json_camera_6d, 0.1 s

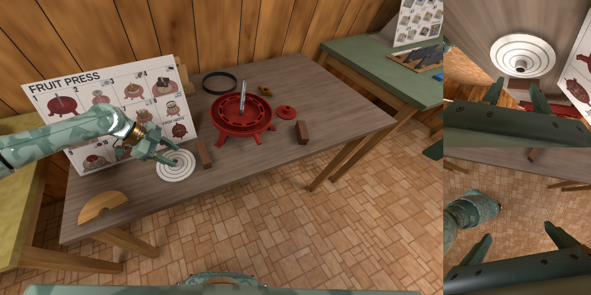R 375 -27 300, -1 60 80, 72 -55 42, 110. L -160 26 589, 64 47 60, 2 -80 60, 54. Base. Camera 546, 0 -60 -80
{"right": {"position": [0.375, -0.027, 0.300], "rotation": [-0.694, -0.580, 0.427, 0.720, -0.554, 0.418], "gripper": 0.110}, "left": {"position": [-0.160, 0.026, 0.589], "rotation": [-0.766, 0.373, 0.524, 0.022, -0.799, 0.600], "gripper": 0.054}, "base": [0.000, 0.000, 0.000]}

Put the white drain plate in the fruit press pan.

{"right": {"position": [0.374, -0.027, 0.300], "rotation": [-0.694, -0.580, 0.426, 0.720, -0.554, 0.418], "gripper": 0.110}, "left": {"position": [-0.160, 0.029, 0.595], "rotation": [-0.766, 0.372, 0.525, 0.020, -0.802, 0.597], "gripper": 0.054}, "base": [0.000, 0.000, 0.000]}
